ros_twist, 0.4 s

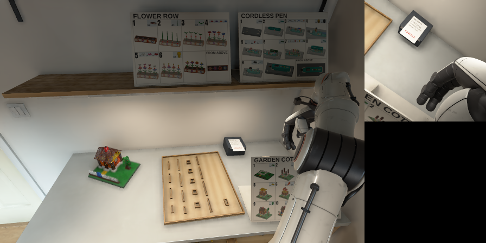R 551 -409 299, -46 2 -89, 88 -4 -47, 43, tips 21 34 176, 34 99 178, 9 99 178, -14 57 94, -30 56 85. Base. Camera 31 147 803, 84 -7 -54, -9 -100 0

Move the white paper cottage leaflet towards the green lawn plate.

twist: {linear: {x: -0.017, y: -0.006, z: -0.034}, angular: {x: 0.00, y: 0.00, z: 0.00}}
gripper: {position: 0.043}
thumb: {thumb_x: 0.000, thumb_y: 0.000, thumb_z: 0.000}
index: {index_x: 0.000, index_y: 0.000, index_z: 0.000}
middle: {middle_x: 0.000, middle_y: 0.000, middle_z: 0.000}
ring: {ring_x: 0.000, ring_y: 0.000, ring_z: 0.000}
little: {little_x: 0.000, little_y: 0.000, little_z: 0.000}
cmd_vel: {linear: {x: 0.000, y: 0.000}, angular: {z: 0.000}}
